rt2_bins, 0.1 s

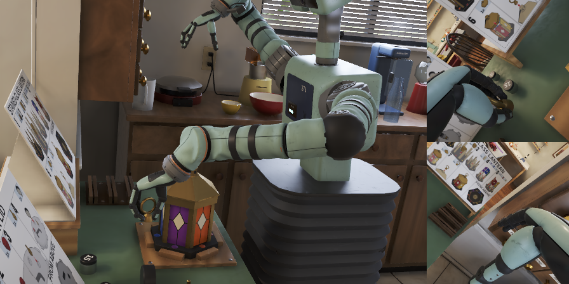R 346 -226 448, 0 0 -100, 100 0 0, 81, tips 13 -10 103, 18 89 104, 3 90 105. L 551 311 143, 1 0 -100, -98 19 0, 13, tips 12 -25 104, 18 -50 105, 3 -50 105. Base. Camera 711 1343 649, -26 -92 -30, -97 24 11

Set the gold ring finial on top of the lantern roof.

0 128 128 128 128 128 128 0 128 128 128 128 128 128 128 128 128 123 122 138 127 128 142 255 128 128 128 128 128 128 128 128 128 128 128 128
